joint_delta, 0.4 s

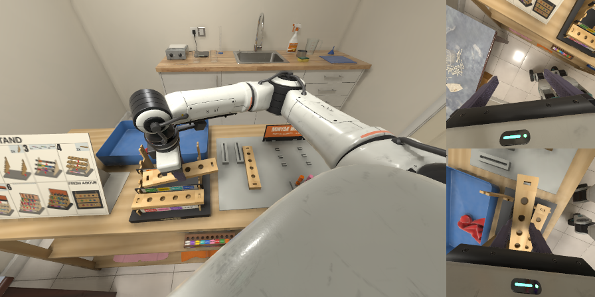R joints 86 30 -84 110 -105 99 11, 452 -115 167, 20 -11 -97, -90 37 -23, 47. L joints 115 67 -87 110 -71 110 -133, 380 330 324, 0 0 -100, 0 -100 0, 128. Torso joints 389. Base. Head -37 45. Camera 135 -49 561, 56 -43 -71, -60 -80 0

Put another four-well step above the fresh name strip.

R492409488398466496579490 B500500500
